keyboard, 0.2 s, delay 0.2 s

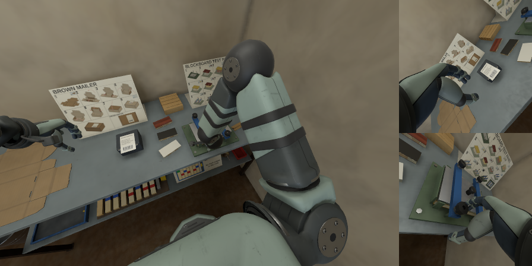R 54 584 374, -1 100 0, 16 1 99, 72, tips 13 1 104, 23 86 104, 7 84 105, -8 34 56. L -388 346 226, 0 100 0, 23 0 -97, 36, tips 12 -15 104, 20 -63 105, 6 -63 105, -8 -34 55. Base. Head -23 53. Camera 694, 0 80 60, 100 0 0

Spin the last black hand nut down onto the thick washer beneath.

R> a11 s10 x9 index 0 -1 0 middle 0 -1 0 L> a1 x1
